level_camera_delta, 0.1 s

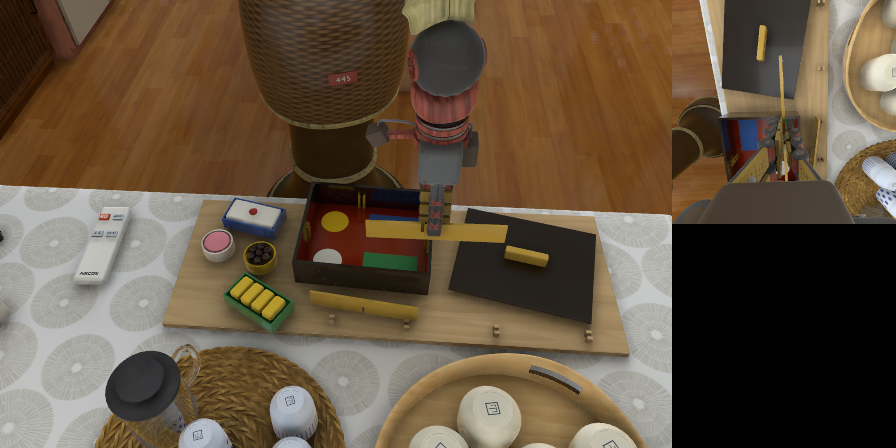R 118 640 544, 4 100 -1, -12 0 -99, 3. Camera 792, -3 76 65, 100 4 0

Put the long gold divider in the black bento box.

R452503533500501499498
